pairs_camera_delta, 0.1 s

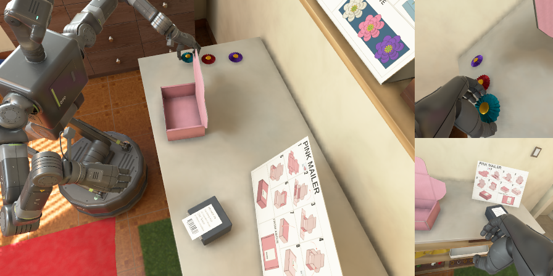R -282 107 936, 9 13 99, 98 17 -11, 41, tips 15 19 124, 21 75 125, 4 75 125, -13 75 122, -27 77 109. L -93 -397 1453, -1 53 85, -97 19 -13, 62, tips 15 -8 124, 21 -85 125, 4 -86 125, -12 -80 122, -27 -82 109. Base. Camera 1878, 1 -53 -85

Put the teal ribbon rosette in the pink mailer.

R: position x=+0 y=+0 z=+0 rotation rx=+0.1 ry=+0.0 rz=+0.0 grip=+1 thumb thumb_x=+0 thumb_y=+0 thumb_z=+0 index index_x=+0 index_y=+0 index_z=+0 middle middle_x=+0 middle_y=+0 middle_z=+0 ring ring_x=+0 ring_y=+0 ring_z=+0 | L: position x=-3 y=-1 z=-11 rotation rx=+0.0 ry=+0.4 rz=+0.7 grip=-15 thumb thumb_x=+0 thumb_y=-5 thumb_z=+0 index index_x=+0 index_y=+2 index_z=+0 middle middle_x=+0 middle_y=+2 middle_z=+0 ring ring_x=+0 ring_y=-1 ring_z=+0 little little_x=+0 little_y=-1 little_z=+0 | base forward=+0 left=+0 turn_left=+0.0
